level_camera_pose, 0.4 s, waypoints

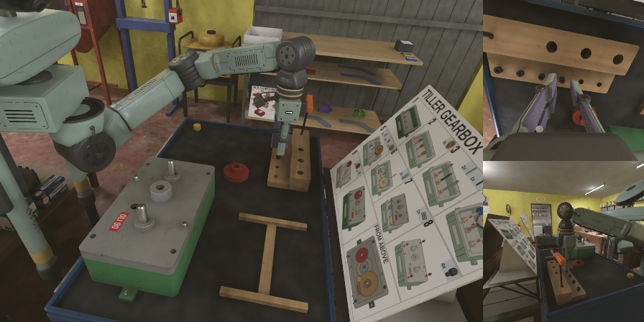R 131 419 669, -1 100 0, -1 0 -100, 24. Base. Camera 480, 3 58 81, 100 -6 0
R533605417499600500499500400024 B500500500

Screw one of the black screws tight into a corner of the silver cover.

R533609418500600500499500400024
